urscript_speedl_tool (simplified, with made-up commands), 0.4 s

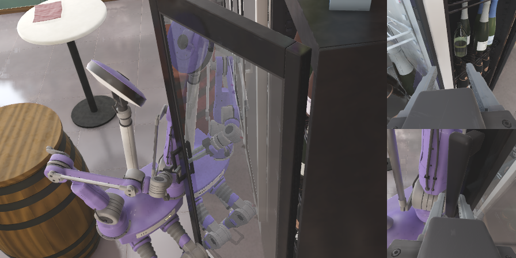R -241 1516 1335, 21 50 84, 97 0 -24, 24. L 86 1118 1585, 73 34 -59, -62 0 -78, 56. Camera 2464, -7 69 72, 99 11 0

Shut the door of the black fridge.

right: speedl(in_tool([0.082, 0.120, 0.141, -0.30, -0.01, 0.17]), a=5)
right: rq_move(250)
left: speedl(in_tool([0.000, 0.000, 0.000, 0.00, 0.00, 0.00]), a=5)
left: rq_move(77)
